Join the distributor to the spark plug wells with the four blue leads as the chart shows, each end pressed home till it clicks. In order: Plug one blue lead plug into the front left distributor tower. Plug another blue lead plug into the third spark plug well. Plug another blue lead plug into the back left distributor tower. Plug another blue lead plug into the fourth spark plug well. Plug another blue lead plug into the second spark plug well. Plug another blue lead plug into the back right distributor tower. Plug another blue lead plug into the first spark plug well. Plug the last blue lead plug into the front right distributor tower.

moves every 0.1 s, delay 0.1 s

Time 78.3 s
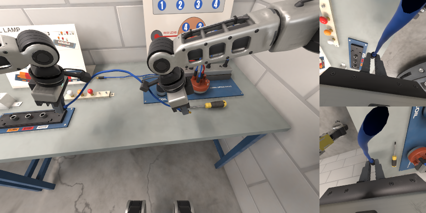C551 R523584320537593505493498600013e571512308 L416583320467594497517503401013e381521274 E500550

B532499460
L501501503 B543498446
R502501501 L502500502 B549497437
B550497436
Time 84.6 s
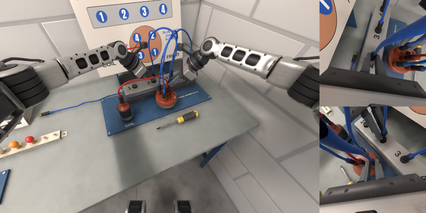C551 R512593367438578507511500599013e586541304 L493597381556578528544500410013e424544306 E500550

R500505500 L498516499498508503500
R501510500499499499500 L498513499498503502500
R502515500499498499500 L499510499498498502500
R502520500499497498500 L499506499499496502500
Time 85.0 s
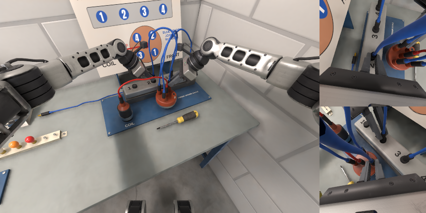C551 R512593366438578507510500599013e586542303 L493597381559578523536500407013e426545306 E500550

R502523500499497496500 L500503499499497501500
R502524500499497496500 L500501500
R503525499499498496500 L500500500
R503523499499500496500
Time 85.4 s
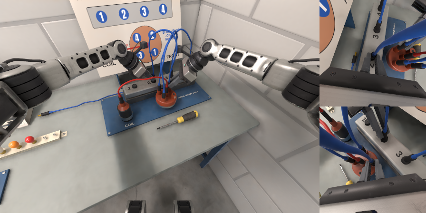C551 R512595367437578504506500600013e584543304 L493596381557578526540501408013e425544306 E500550

R503524499499503495500 L500500500499500500500
R503525499498505495500 L500501500
R503525499498506495500 L500502500
R503524499499507495500
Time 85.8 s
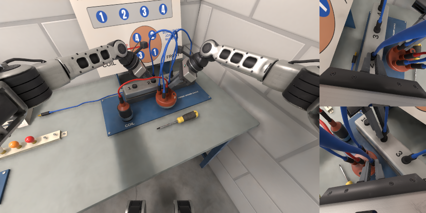C551 R512596367437577505508500600013e584544304 L493597381557578526540501409013e425544306 E500550

R503523499498506496500
R503518499498502496500
R502512499498498497500
R501506499499497497500
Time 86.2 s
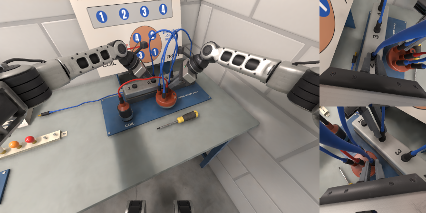C551 R512596367437577509515500599014e587543303 L493596381557578526540501409013e425544306 E500550

R500501500499497498500
R499499500
R499497500e498494502
Re499494502
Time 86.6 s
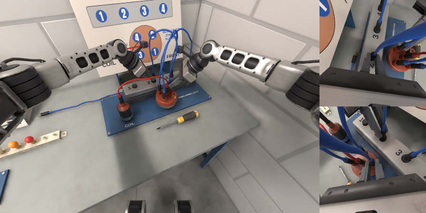C551 R512595366438578507512500599014e586543302 L493596380557578525540500408013e425544305 E500550

hold
R500499500
R500500500
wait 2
R500501500500499500507 L500502500499500501510
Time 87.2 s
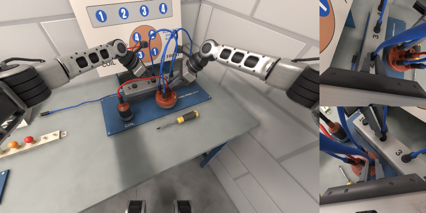C551 R512595366438578507511500599014e585542303 L493596380557578525540500408013e425544305 E500550

hold
R500501500500500500510 L500501500500500500500
R500501500500500500508
hold
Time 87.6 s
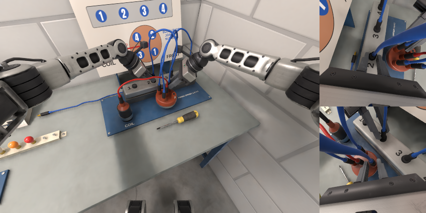C551 R512595366438578506511500599023e585542303 L493597380557579524540499408023e425544305 E500550

hold
R501499499 L498497499
R503497499 L494492497
R507492499 L489483496
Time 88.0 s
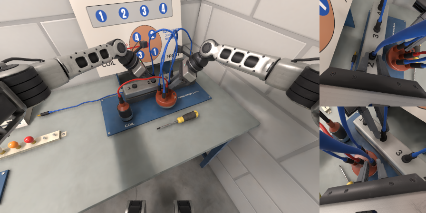C551 R512595366438578506511501599022e585542303 L492596380557579524540500408023e424544305 E500550

R511486499 L486475494e481484497
R513479499 L484470493500500501503
R514474499 L482470492500501503500
R514473496500500499503 L479478491499502506500
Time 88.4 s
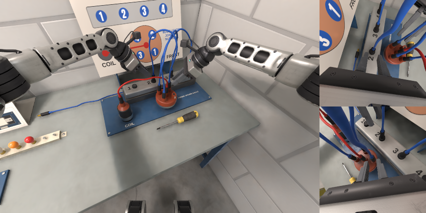C551 R517588365438578506511500599022e589540302 L486585377556579525540500408026e417538304 E500550

R512473491500500497500 L475490490498504511500
R511477483499500493500 L471501488498505515500
R509483473499499489500e516478492 L468507488499505517500
R508488466499499487503e516477492 L467509487499506518503e494494498
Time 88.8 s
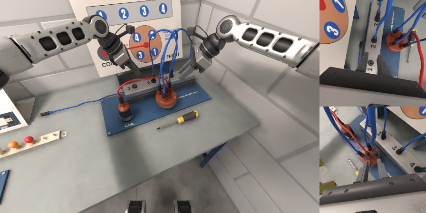C551 R522578360444583506511500599025e595533299 L475582373543588520535505406026e411532302 E500550

R508491462499499485500e513478493 L467509487498506518500e494488498
R508492461499499485500e511480492 L467509487498506518500
R508492460499499485500 L466508488498506518500
R509492460499499484503 L467508488498506518500
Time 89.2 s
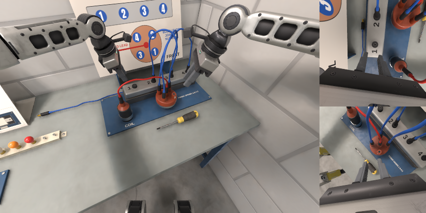C551 R526574344463593505509499600028e601524296 L461585367519597516524511403029e408527300 E500550

R508492460498498484500 L467508488498506518500
R508491462498499485500 L467508488498506518503
R508491464499499485500 L469507489499505517500
R507493469499499487500e497485500 L474505491499504515500
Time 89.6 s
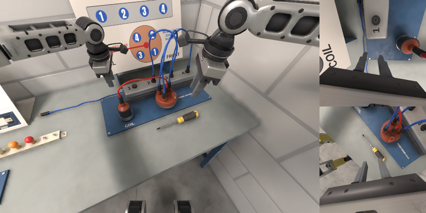C551 R529570327485599503508498600031e603517294 L446589362495599512512513402032e406525299 E500550

R504495477499499491500e495487501 L481504494499503511500
R502497487499499495500 L489503496499502506500
hold
hold
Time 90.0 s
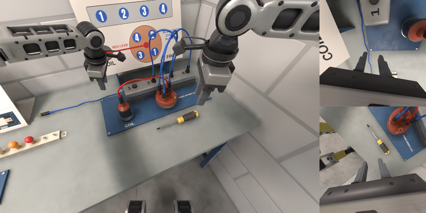C551 R531568319496600503506498600031e601512294 L439590360482598512506513401032e404524298 E500550

hold
R500500500
B500500501
B500500510
B502500526
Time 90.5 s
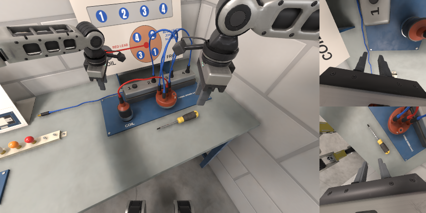C551 R531568319496600502506498600031e601512294 L440590360482598512506513401032e404524298 E500550

R499500500 L498500500 B504500544
B505500557
B506500564
R499500500 L500500499 B506500564
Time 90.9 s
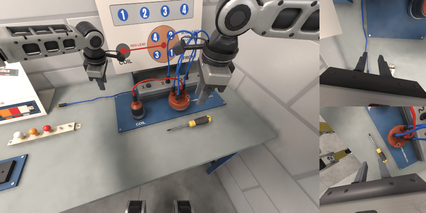C551 R531568319496600502506498600031e603512291 L439590359482598512506513401032e406524300 E500550

B505501557
B504501543
B502500526
R502500500
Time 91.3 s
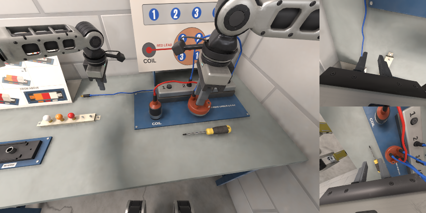C551 R531568319496600502506498600031e602512293 L439590359482598512506513401032e405524299 E500550

L503500500
R501500499
L500500501
hold
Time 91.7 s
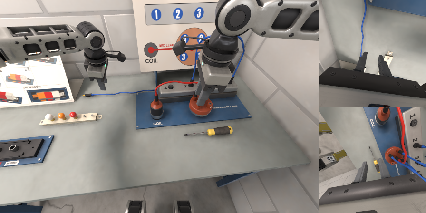C551 R531568319496600502506498600031e601512294 L440590359482598512506513401032e404524298 E500550

hold
L496502502500501503500
L490505504500502506500
R499500500500501500500 L482510506499503510500
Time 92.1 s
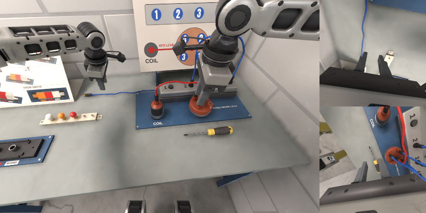C551 R531568319496600502506498600031e601512294 L438591360479597512505513401032e405524298 E500550

L476513509499505514500
L473514511498506517500
L471514512498506518500
L470514512499506519500
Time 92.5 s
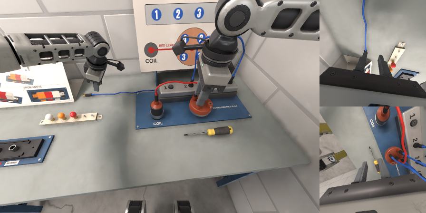C551 R531568319496600502507498600031e601512294 L428596364460591512495511401032e409526301 E500550

L470514511499506519500
L471514511499506518500
L471513512499506518500
L472513512499506518500e517513506
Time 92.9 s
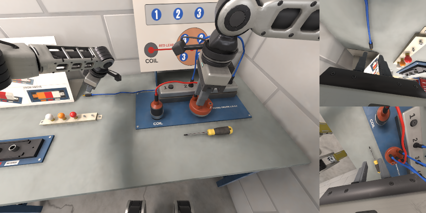C551 R531568319496600502507498600031e601512294 L415602369438577515484506401032e415530304 E500550

L475512511499505516500e517513505
L482509509500504512500e513511503
L488506505500503508500
R500500500 L494502503500502504500
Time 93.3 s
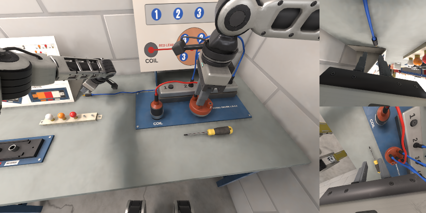C551 R531568319496600502507498600031e601512294 L406607373425563518477501403032e421536306 E500550

hold
hold
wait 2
L500507500
L499515500
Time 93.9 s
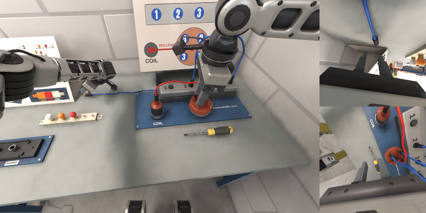C551 R531568319496600502507498600031e601512294 L405607374424562519476500403032e422537306 E500550

L499522500
L498524501500499500500
L499519501
L500511501
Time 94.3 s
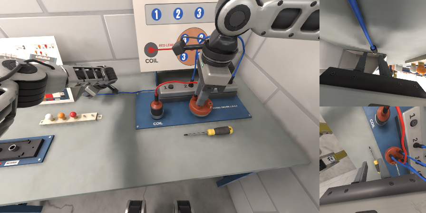C551 R531568319496600502507498600031e601512294 L404615374423562518477500403032e426543306 E500550

L500504500
L500502500
hold
hold
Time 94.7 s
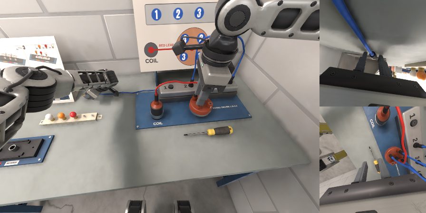C551 R531568319496600502507498600031e601512294 L404618374423562518477500403032e428546305 E500550

L500500500500500500468
hold
hold
hold
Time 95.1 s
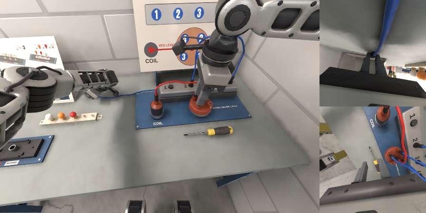C551 R531568319496600502507498600031e601512294 L404618374423561518477500403014e428546306 E500550

hold
hold
R491502501501502502504 L501495499
R481505502502504504507 L502488499499500498500
R467509503503507508500 L503477500499500495500
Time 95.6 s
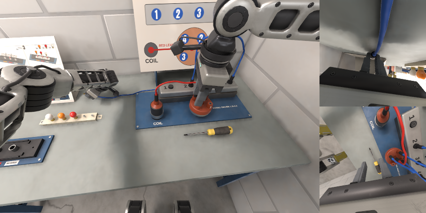C551 R528569319494600503509497600038e600512295 L405617374424562518477500403014e428546305 E500550

R455512504503510511500 L504468500498500491500
R447514504504512513500e475508517 L504462499497500487500e473465497
R444515505505513514500 L504459499496499484500
R446519506505513514500 L504460498497498483500
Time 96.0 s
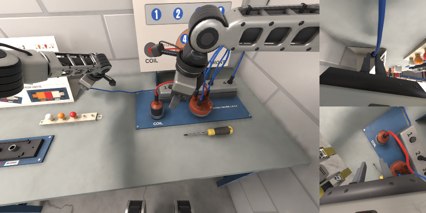C551 R509574321480597510524495597038e592515301 L406603373434573516477500403014e418534305 E500550

R449524508505513514500 L504463496499496483500
R452529509505513514500 L504468495501493483500
R453532509505513514500 L504471495503490484500
R455533510505513514500 L504473495504489485500
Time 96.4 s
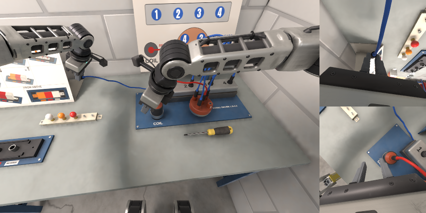C551 R487585324464591522543495590038e580524307 L408588372453588512485505401014e409524301 E500550

R457532510505513514500e471534504 L504473494504489485500
R463528509505511512500e474531501 L503473494504489484500
R471522507504509509500 L503473494503490484500
R482514505503506506500 L504473494503490485500
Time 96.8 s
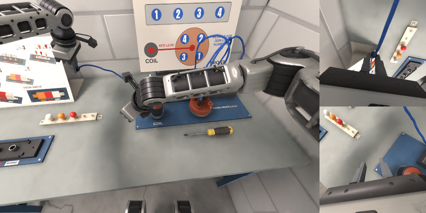C551 R470597328453581535559499581038e568538309 L410576369472595511503513401014e402519296 E500550

R492507503 L505473494504489485500e487490488
L505473493504489485500
L504473490504489485500
L505476482504489485500
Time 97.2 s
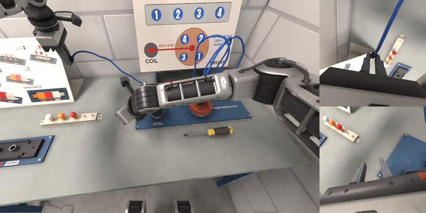C551 R467600329452579538562500579038e564543308 L412565366492599514521516404014e396516291 E500550

L506478475504489484500
L508480467504490484500
L508481463504490484500
L508482461503490484500
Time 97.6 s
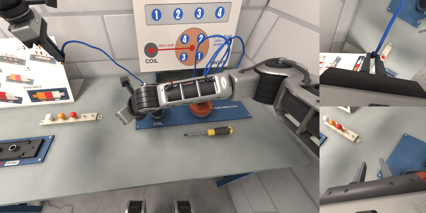C551 R467600329452579538562500579038e564543308 L415556355512597521540515409014e385516279 E500550

L508481461503489484500
L509481461503489485500
L509481461504490485500
L508481462504490484500
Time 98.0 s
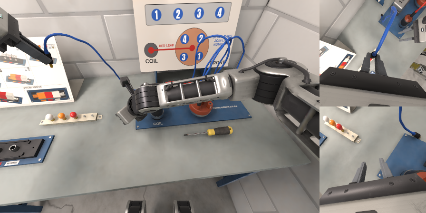C551 R467600329452579538562500579038e564543308 L418547338529591530556509418014e376519261 E500550

L508481463504490484500
L508481468503491486500
L509480476502493489500
L510480490501496493500
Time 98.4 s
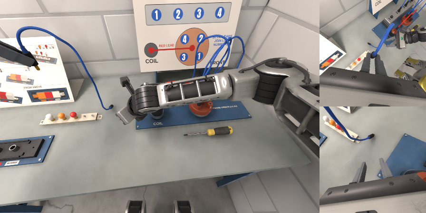C551 R467600329452579538562500579038e564543308 L421539324542582540569500427014e371523243 E500550

L511481501501498496500
L512482507
L511483509
L509487508
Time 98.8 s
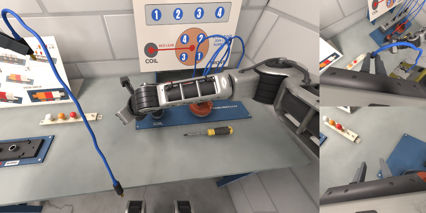C551 R467600329452579538562500579038e564543308 L426531324545579542570497429014e371522243 E500550

L505492506
L502496502
hold
hold
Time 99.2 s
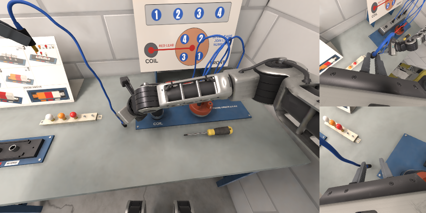C551 R467600329452579538562500579038e564543308 L428528325545579542570497429014e372520248 E500550

hold
hold
hold
hold
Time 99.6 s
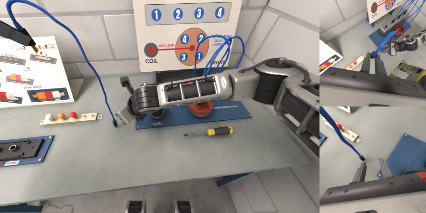C551 R467600329452579538562500579038e564543308 L428528325545579542570497429014e372520248 E500550

hold
hold
hold
hold
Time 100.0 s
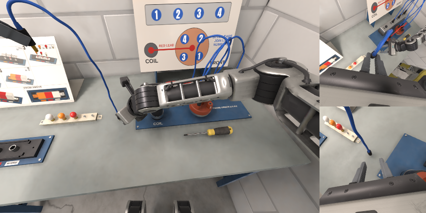C551 R467600329452579538562500579038e564543308 L428528325545579542570497429014e372520248 E500550

hold
hold
hold
hold
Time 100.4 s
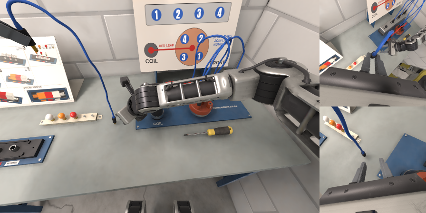C551 R467600329452579538562500579038e564543308 L428528325545579542570497429014e372520248 E500550

hold
hold
hold
hold
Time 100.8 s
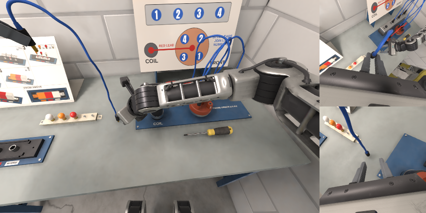C551 R467600329452579538562500579038e564543308 L428528325545579542570497429014e372520248 E500550

hold
hold
hold
hold
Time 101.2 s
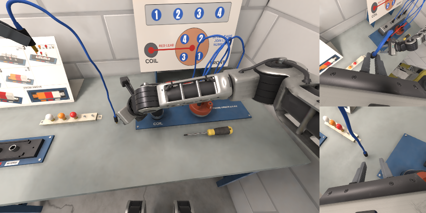C551 R467600329452579538562500579038e564543308 L428528325545579542570497429014e372520248 E500550

R498505499500498500500
R497512498500494500497
R495521496500489500500
R494527495500486501500
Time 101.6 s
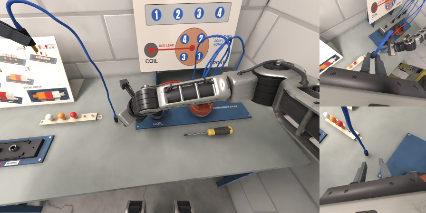C551 R466604328450579535557500582035e564544308 L428528325545579542570497429014e372520248 E500550

R494526495500486501500
R495520496500489500500
R497511497500494500500
R499505498500497500500
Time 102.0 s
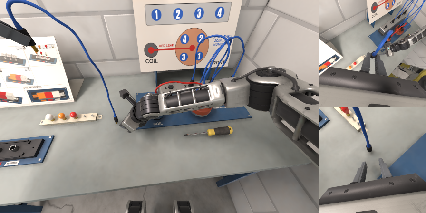C551 R463613326444579525541500591035e563547307 L428528325545579542570497429014e372520248 E500550

hold
R500500501
hold
hold
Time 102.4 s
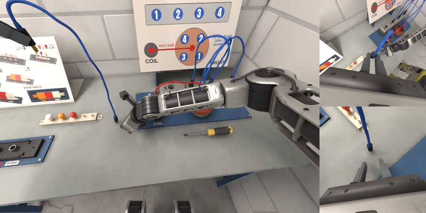C551 R463614326443579525540500592035e563548307 L428528325545579542570497429014e372520248 E500550

hold
R493500503498500502494e496498501
R486500506496500504493e489497502
R480500509495500506500
R478499511494500506500
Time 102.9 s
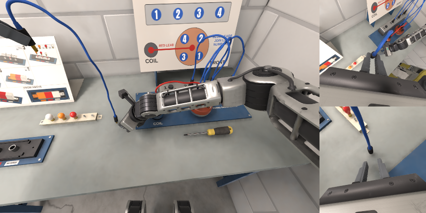C551 R460614327441578522540504592028e560547307 L428528325545579542570497429014e372520248 E500550

R483499509496500504500
R489499505
R495500501500500501500 L501500500
R499500501
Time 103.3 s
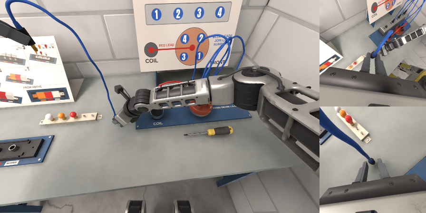C551 R453614331437575518539511591028e554547307 L428528325545579542570497429014e372520248 E500550

hold
hold
R500500500500500500472
hold
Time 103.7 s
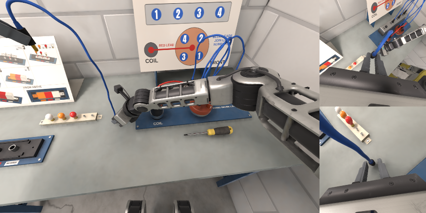C551 R453613331436575518539511591028e554547307 L428528325545579542570497429014e372520248 E500550

hold
hold
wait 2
R500492500 L506503504e502495503
R501482499 L515507508500502500500
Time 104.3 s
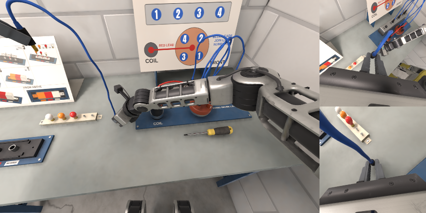C551 R453613331436575518539511591014e554547307 L428528325545579542570497429014e372520248 E500550

R504470499 L527512514500504500500
R509462497500499500500 L537517519500505500500
R519461493500497500500e525473504 L544520522501506500500
R531465489501496499500e533471502 L546521523501506500500
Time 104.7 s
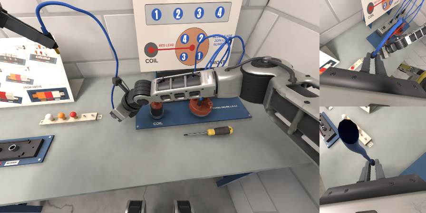C551 R455602330436575518539511591014e558541309 L439533331547579539567497426014e374517256 E500550

R539469486501494499500 L546521524501507499500
R544473485501493499500 L546521524501507499500
R546473484501493499500 L546521524500506500500e523496539
R546474483501494499500 L546521524500506500500e527496539
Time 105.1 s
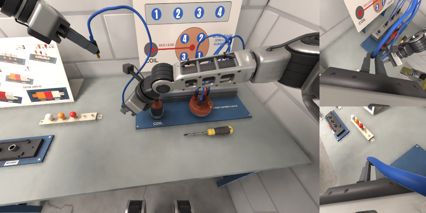C551 R470588325436575515532509594014e575530308 L458541341551579535559498419014e381516272 E500550

R546474483501494499500 L546521524501506500500
R546474484500493499500 L546521524501507500500
R546473484500493499500 L546521524501507500500
R546473484501493499500 L546521524501506500500
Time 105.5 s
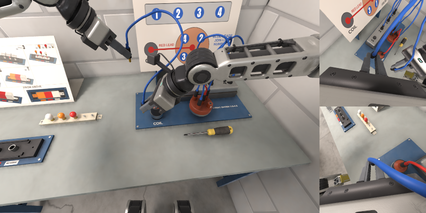C551 R490577318436576510524507597014e595523300 L478551351554579530551498414014e394516289 E500550

R546474484501493499500e540490465 L546521524501506499500e540508529
R546475486501493499500 L545521524501506499500
R545479494501493499500 L542523522501506500500
R545485503501493499500 L538526520501505500500
